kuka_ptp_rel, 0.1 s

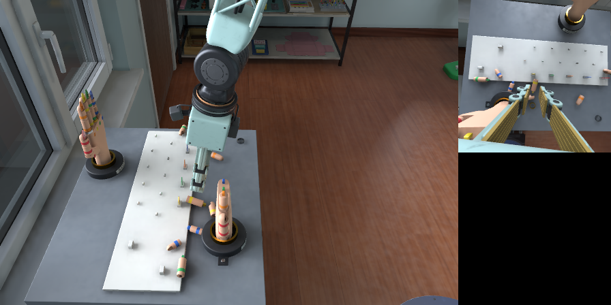R joints 15 59 104 0 7 -10, 825 -217 888, 18 -5 -98, -9 -100 3, 26. Torso joints 329. Base. Camera 741 404 1544, 1 -74 -67, -100 -2 1

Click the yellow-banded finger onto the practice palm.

PTP_REL {A1 0.00, A2 0.80, A3 -1.12, A4 0.39, A5 1.33, A6 0.71}
